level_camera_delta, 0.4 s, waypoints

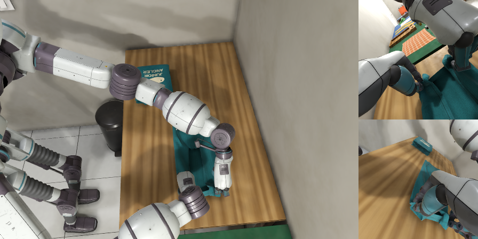R -12 1130 437, -1 100 3, -8 -3 100, 0, tips 21 44 154, 29 63 155, 4 59 152. L 130 1131 449, 1 100 -4, -10 4 99, 0, tips 22 -46 153, 29 -66 155, 5 -59 153. Base. Camera 1181, -2 81 58, 100 3 0

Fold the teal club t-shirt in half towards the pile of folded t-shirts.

R499474511495500500501t505541481i499473487m503492495 L499473512501500501500t505461481i499526487m502510494 B500500500
